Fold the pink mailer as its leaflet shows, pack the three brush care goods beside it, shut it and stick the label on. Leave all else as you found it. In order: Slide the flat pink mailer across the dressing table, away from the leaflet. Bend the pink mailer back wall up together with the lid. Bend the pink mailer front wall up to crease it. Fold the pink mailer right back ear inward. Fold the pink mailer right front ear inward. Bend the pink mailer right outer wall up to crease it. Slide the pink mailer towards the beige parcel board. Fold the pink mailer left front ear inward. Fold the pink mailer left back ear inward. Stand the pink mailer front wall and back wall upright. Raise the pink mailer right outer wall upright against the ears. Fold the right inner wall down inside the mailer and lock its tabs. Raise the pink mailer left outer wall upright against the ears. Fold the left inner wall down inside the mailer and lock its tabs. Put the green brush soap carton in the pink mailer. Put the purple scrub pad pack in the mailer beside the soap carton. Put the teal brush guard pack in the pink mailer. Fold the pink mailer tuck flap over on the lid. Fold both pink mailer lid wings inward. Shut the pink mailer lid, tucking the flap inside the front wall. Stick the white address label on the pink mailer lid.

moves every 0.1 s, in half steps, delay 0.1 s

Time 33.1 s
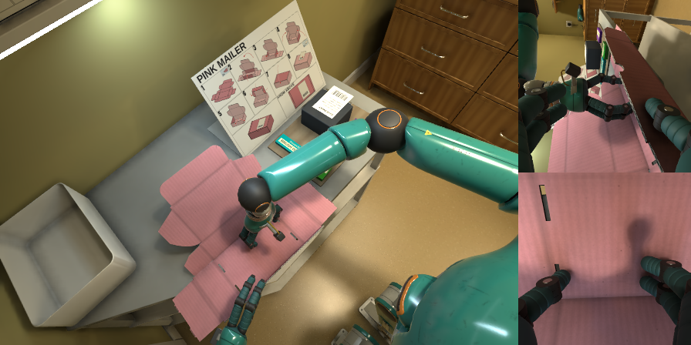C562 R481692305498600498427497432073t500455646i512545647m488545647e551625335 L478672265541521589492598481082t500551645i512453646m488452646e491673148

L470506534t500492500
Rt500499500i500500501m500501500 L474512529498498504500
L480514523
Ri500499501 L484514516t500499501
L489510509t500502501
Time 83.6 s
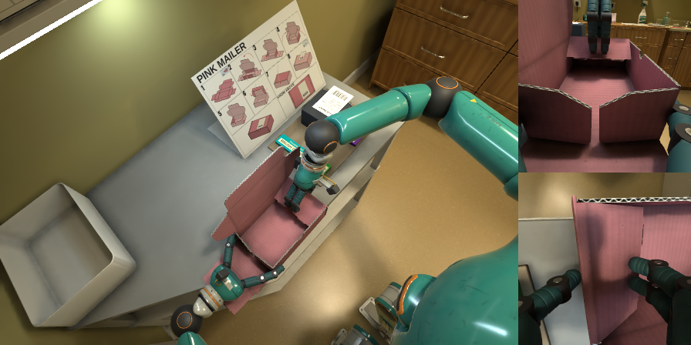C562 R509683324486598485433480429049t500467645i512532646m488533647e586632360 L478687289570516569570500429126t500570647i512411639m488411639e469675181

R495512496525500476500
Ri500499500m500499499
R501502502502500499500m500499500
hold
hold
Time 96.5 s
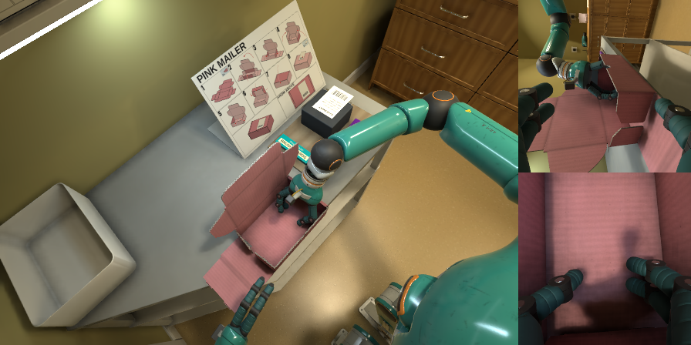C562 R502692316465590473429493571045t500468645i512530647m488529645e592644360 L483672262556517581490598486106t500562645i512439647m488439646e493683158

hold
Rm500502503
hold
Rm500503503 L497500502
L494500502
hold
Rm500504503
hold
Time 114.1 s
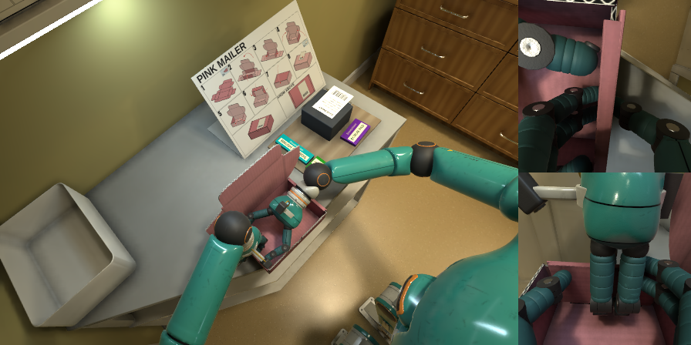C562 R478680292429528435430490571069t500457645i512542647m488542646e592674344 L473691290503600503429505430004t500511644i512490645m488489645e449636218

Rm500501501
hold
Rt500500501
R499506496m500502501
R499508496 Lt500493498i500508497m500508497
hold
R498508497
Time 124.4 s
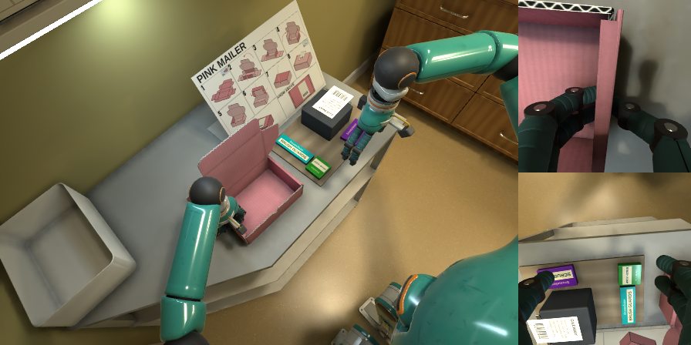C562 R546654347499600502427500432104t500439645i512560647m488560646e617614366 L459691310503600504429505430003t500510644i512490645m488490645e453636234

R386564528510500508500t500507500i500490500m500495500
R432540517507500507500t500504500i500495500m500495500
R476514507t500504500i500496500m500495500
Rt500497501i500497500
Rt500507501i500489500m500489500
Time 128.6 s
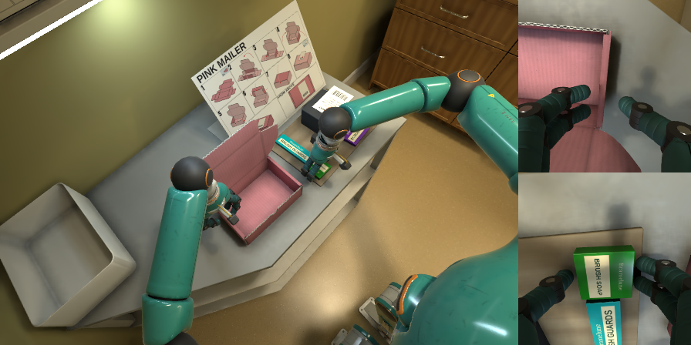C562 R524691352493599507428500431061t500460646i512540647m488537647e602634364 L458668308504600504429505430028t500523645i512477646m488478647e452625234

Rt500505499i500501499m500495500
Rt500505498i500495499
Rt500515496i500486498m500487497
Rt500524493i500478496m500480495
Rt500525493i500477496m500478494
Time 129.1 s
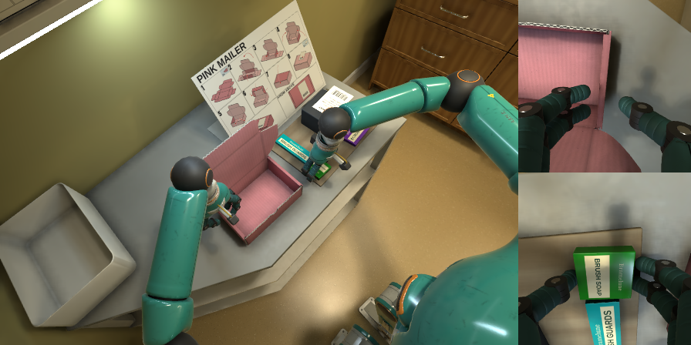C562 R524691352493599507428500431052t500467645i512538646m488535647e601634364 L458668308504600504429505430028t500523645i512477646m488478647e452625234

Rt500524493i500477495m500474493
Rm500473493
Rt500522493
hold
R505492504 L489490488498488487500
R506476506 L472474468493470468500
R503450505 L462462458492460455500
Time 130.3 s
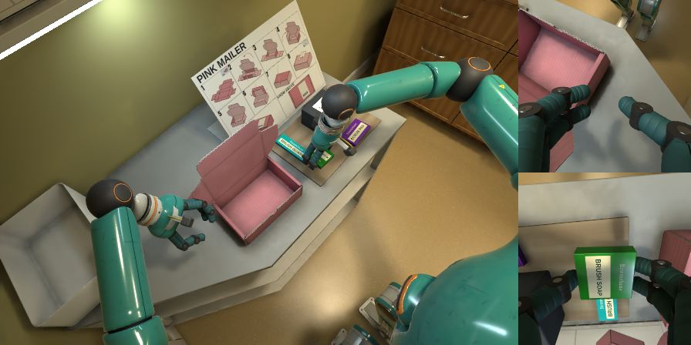C562 R524671353493599508428500431050t500467645i512535646m488534647e601624365 L448656297548587507472523407028t500523645i512477646m488478647e450622227

R403488492 L487462492492458452500
R382500475502502499500 L491464497492458452500
R380504460 L492464503491456453500
R387504453 L491462508491456453500
R394506446 L492462513491458451500
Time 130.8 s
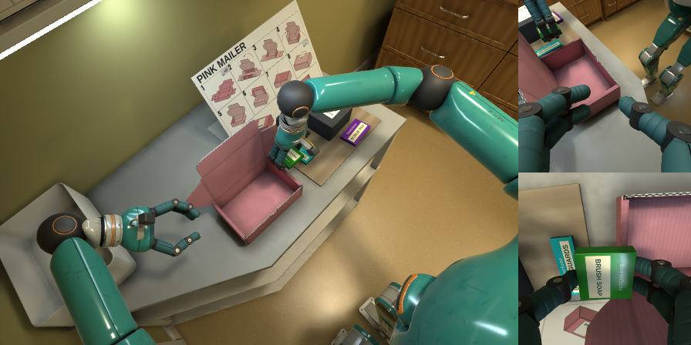C562 R499666348494600507426501432050t500467645i512535646m488534647e575621356 L446645296576560526521516404028t500523645i512477646m488478647e449624225

R401508441 L491464516492458452500
R403508435 L493472514494468466500
R406508431502502503500 L497488507497486485500
R431508447 L501498502
R470504477
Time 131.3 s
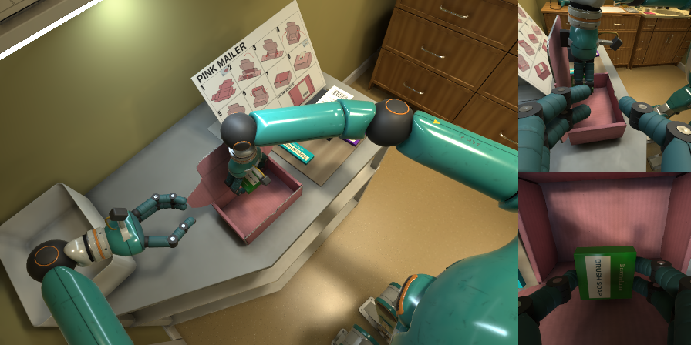C562 R472668331494600508426501433050t500467645i512535646m488534647e550620333 L444636299581535547551498414028t500523645i512477646m488478647e449628220

L500500500500500500500
hold
hold
L500500500
R500508500
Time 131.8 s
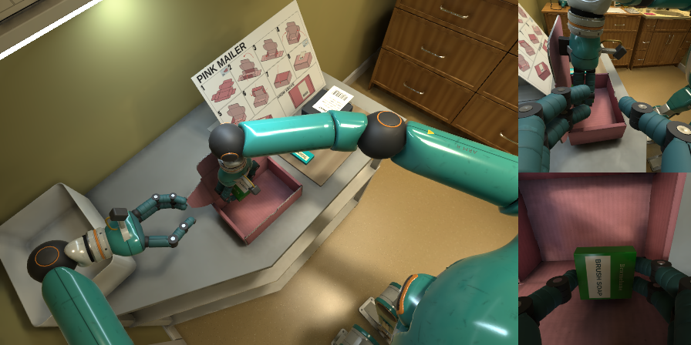C562 R468668328493599508426501433050t500467645i512535646m488534647e546619328 L444636299581535547551498414028t500523645i512477646m488478647e449629220

R499540498e502514503
R498570497
R499576498
R502568499
R502558499
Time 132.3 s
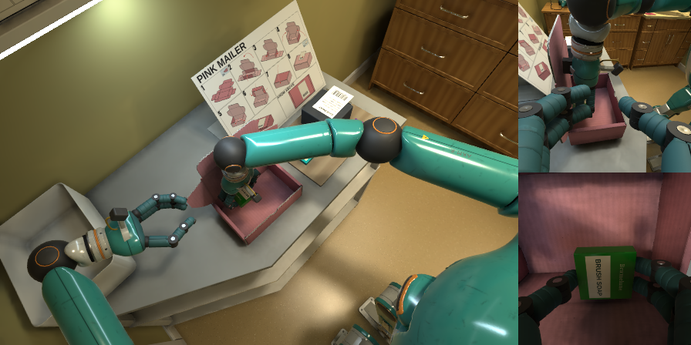C562 R468680328493599508426501433050t500467645i512535646m488534647e547625329 L444636299581535547551498414028t500523645i512477646m488478647e448629220

R500548500
R500536500
R500526500
hold
R501506502
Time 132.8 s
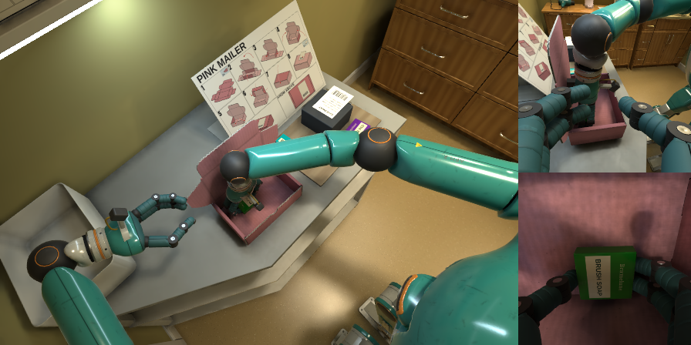C562 R468692328493599508426500433050t500467645i512534646m488533646e547632328 L444636299581535547551498414028t500523645i512477646m488478647e448629220

hold
Ri500483497
Rt500518496i500488499m500482496
R501502502t500505499i500496500m500495499
R501496502t500499500i500501500m500501500
R501478502t500498500i500502500m500502500
R500456500t500497500i500503500m500503500
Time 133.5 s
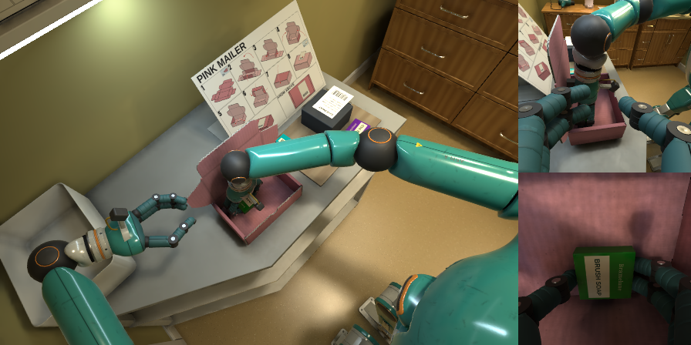C562 R468692328493599508426500433053t500465645i512535646m488534647e547632328 L444637299581535547551498414028t500523645i512477646m488478647e448629220

R499438498t500496500i500504500m500505500
R500426500t500495500i500505500
R500416500i500502500
R498418501e497448495
R500450500
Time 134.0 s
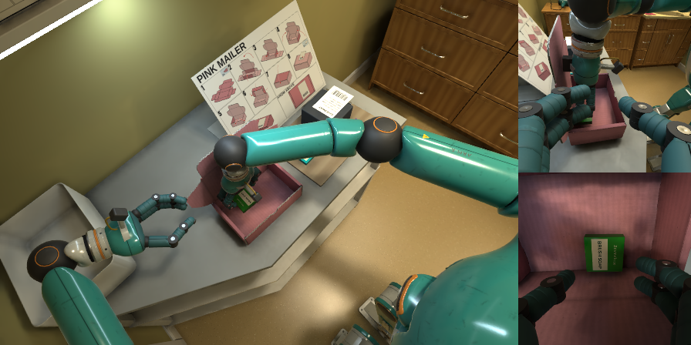C562 R468675328493599508426500433063t500460645i512540646m488539647e547623329 L444636299581535547551498414028t500523645i512477646m488478647e448629220

R500484500
hold
hold
R543494524498498501500t500495500i500505500m500505500
R586488553500496500500t500487500i500514500m500514500
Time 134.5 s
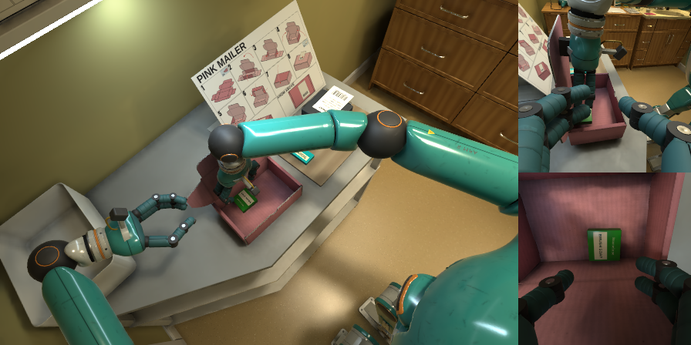C562 R469668328493599508426500433064t500459645i512540646m488540647e550619333 L444637299581535547551498414028t500523645i512477646m488478647e449629220

R610486571t500480500i500521500m500521500
R617488571499498498500t500482500i500518500m500518500e608504596
R620490571499498498500i500511500e614502585
R617494571499496498500e616502569
R618496573499496498500
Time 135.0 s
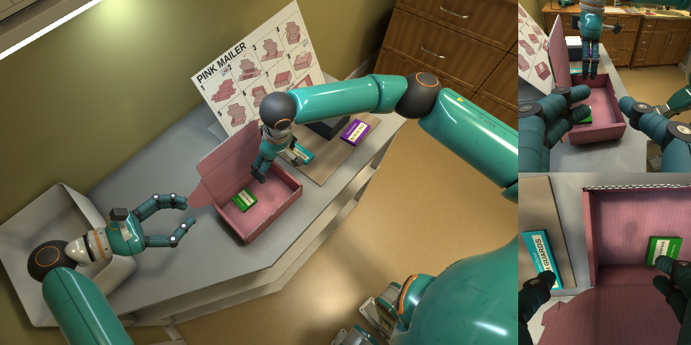C562 R495665345492599508428500431105t500438645i512561646m488561647e572621354 L444637299581535547551498414028t500523645i512477646m488478647e448629220

R618500573499496498500
R619500574499494498500
R618502573499494498500
R617504571499494498500
R615506572499494498500e618484503
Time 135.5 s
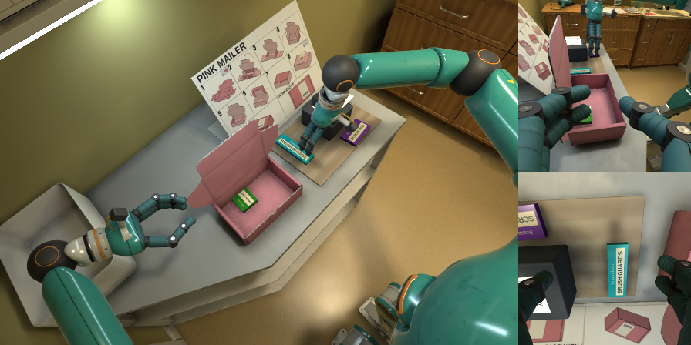C562 R527664365492599508431500428108t500437645i512562647m488562647e606621366 L444636299581535547551498414028t500523645i512477646m488478647e448629220

R615508572499494498500e614478494
R614508570
R581506549500496500500
R533504521
hold
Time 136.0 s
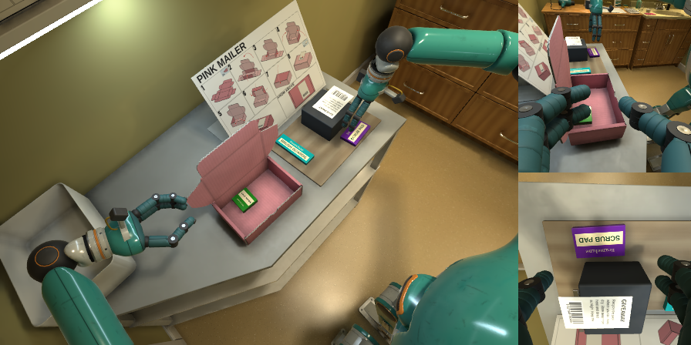C562 R557666383492599506435499424108t500437645i512562647m488562647e634617364 L444636299581535547551498414028t500523645i512477646m488478647e448629220

hold
R498540501
R501580502
R501586502
R500570500
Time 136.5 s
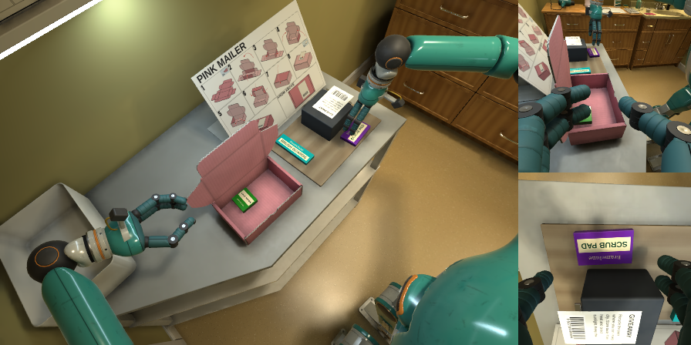C562 R557675384492599506435500424108t500437645i512562647m488562647e635620364 L444636299581535547551498414028t500523645i512477646m488478647e448629220

R500556500
R500544500
R500534500
R500526500
R502514499
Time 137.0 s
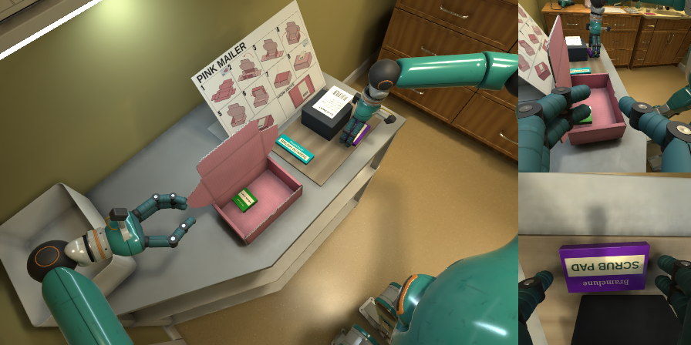C562 R557690384492599506435500424108t500437645i512562647m488562647e635626364 L444636299581535547551498414028t500523645i512477646m488478647e448629220

hold
hold
Rt500506500i500495500m500496500
Rt500513500i500487500m500489500
Rm500489500
R500502500502500499500i500487501m500489500
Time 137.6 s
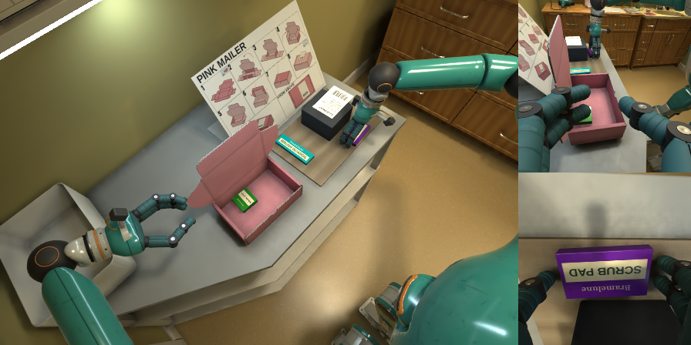C562 R557691384492599506435499424101t500441645i512560646m488558647e635626364 L444636299581535547551498414028t500523645i512477646m488478647e448629220

Rt500505501i500493501m500496500
Rt500497501i500495501
Rt500508501i500488500m500490500
Rt500520500i500480500m500481500
Rt500525498i500477499m500480499
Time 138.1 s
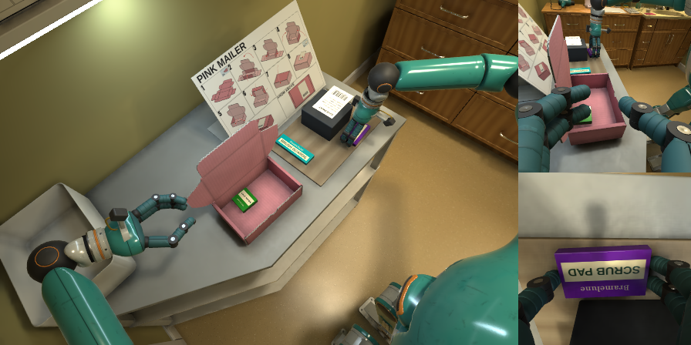C562 R557691383492599506435499424086t500447646i512551646m488550647e635626364 L444636299581535547551498414028t500523645i512477646m488478647e448629220

Rt500527497i500475498m500476498
Rt500528497m500476498
hold
Rt500526497i500477499m500477498
R502502503t500522498i500479499m500479498
R502490503t500520499i500481500m500481499
R501474502t500519499i500482500m500482499
R500452500t500518500i500484500m500484500e500474500
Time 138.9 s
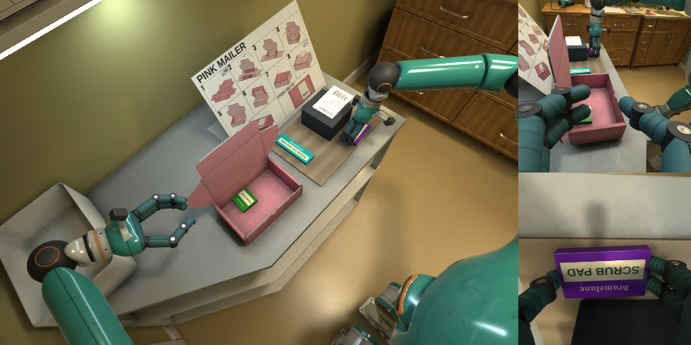C562 R557691384492599506435500424084t500448646i512549646m488549647e635626364 L444637299581535547551498414028t500523645i512477646m488478647e448629220

R500436500t500516500i500485500m500485500e500468500
R497416499i500486500m500486500e496466501
R497408499
R496422498500502500500
R490454492
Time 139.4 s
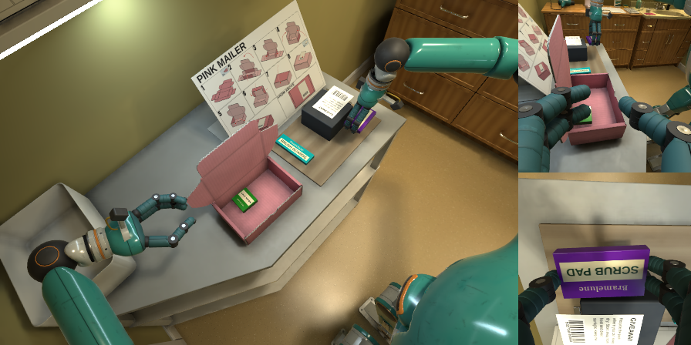C562 R557669384492599507435500424085t500447646i512549647m488548647e635617364 L444636299581535547551498414028t500523645i512477646m488478647e448629220

R466480475499504498500
R436496451499506498500
R406500428500506500500
R387500410500504500500e387514508
R377502399500504500500e369512498
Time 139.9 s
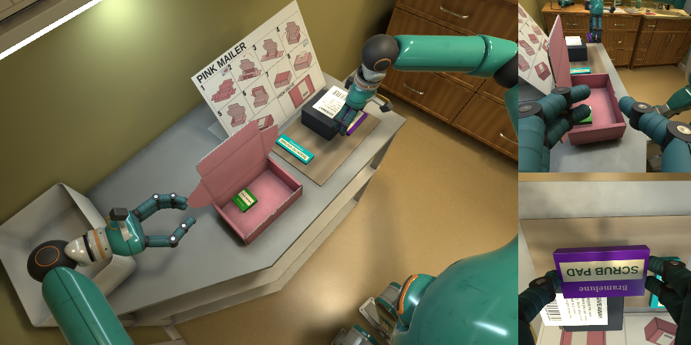C562 R541665371493600507432500427085t500447646i512549647m488548647e615620366 L444636299581535547551498414028t500523645i512477646m488478647e448629220

R375502396501506502500e363510486
R382502399500506500500
R393500408500504500500
R406502416500504500500
R414504422
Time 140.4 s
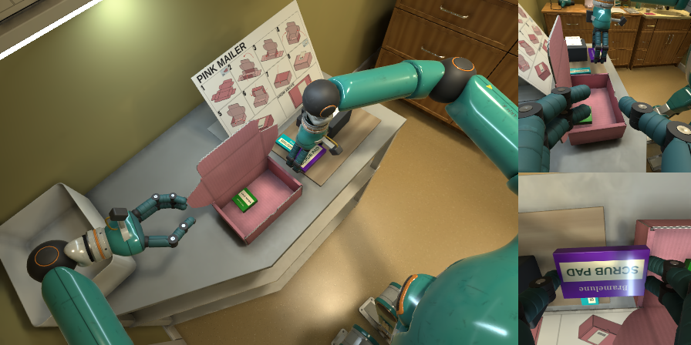C562 R512666346494600507428501430085t500447646i512549647m488548647e587622361 L444637299581535547551498414028t500523645i512477646m488478647e449629220

R419506426499502503500
R422508430499502503500
R423510431501502502500e423494443
R429508437501502502500e433492443
R459504460
